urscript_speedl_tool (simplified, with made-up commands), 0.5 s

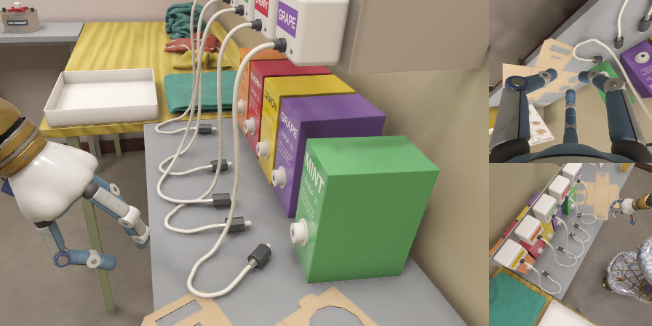R -131 334 348, 56 82 10, 65 -50 57, 36, tips 0 -32 147, 20 12 147, -20 11 147. Camera 474, 2 53 85, 100 -4 0

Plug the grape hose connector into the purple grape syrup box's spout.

speedl(in_tool([-0.009, 0.012, 0.040, -0.23, 0.29, 0.75]), a=5)
rq_move(209)
set_thumb([0.000, 0.013, 0.000])
set_index([-0.004, -0.004, 0.000])
set_middle([0.004, -0.004, 0.000])
